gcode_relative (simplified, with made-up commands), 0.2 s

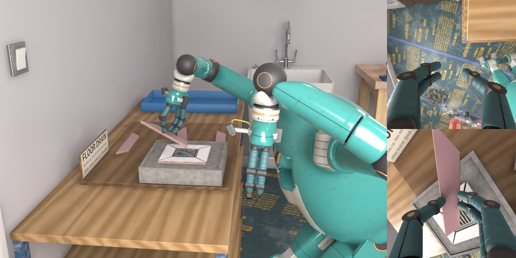R 497 -211 143, 30 1 -95, -75 -61 -24, 22, tips 0 -20 145, 12 19 147, -12 19 147. L 368 399 199, 13 8 -99, -38 -92 -12, 39, tips 0 29 145, 12 -28 147, -12 -28 147. Base. Camera 653 1276 628, -15 -94 -31, -99 17 -2

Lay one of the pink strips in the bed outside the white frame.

T1 G91 G1 X-7.9 Y51.6 Z-2.3 A-1.1 B2.6 C10.8 S6.7
T2 G91 G1 X0.0 Y0.0 Z0.0 A0.0 B0.0 C0.0 S39.3
